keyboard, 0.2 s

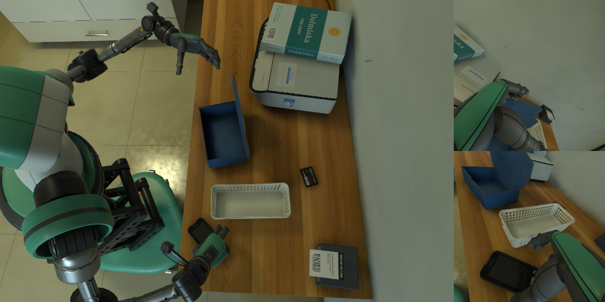R -137 997 122, -23 94 25, 75 0 66, 92, tips 15 -6 124, 24 101 125, 6 101 125, -10 40 66, -21 39 60. L -147 751 599, 22 16 -96, -97 0 -22, 96, tips 15 12 123, 21 -106 124, 4 -106 125, -13 -107 122, -28 -104 102. Base. Camera 1078, -7 92 39, 100 8 0

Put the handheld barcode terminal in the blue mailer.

R> a4 f21 w3 x9 thumb 0 7 2 index 0 -4 1 middle 0 -4 1 little 0 1 -1
